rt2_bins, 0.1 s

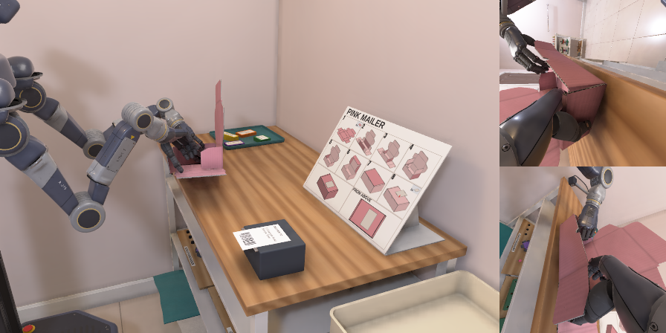R 529 -67 957, 44 -15 -88, 48 87 9, 77, tips 15 -2 124, 22 90 125, 4 90 126, -13 91 121, -27 91 108. L 630 156 880, 64 -22 -74, 30 95 -2, 2, tips 19 -41 123, 21 -61 125, 1 -55 120, -13 -50 116, -24 -45 102. Base. Camera 300 -1234 1419, 33 86 -38, 93 -36 0

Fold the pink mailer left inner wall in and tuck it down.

0 121 129 132 133 126 116 40 128 128 128 127 128 128 128 128 128 128 128 128 128 128 128 128 128 128 128 128 128 255 128 128 128 128 128 128 128 128 128 128 128 128 128 128 128 128 128 128
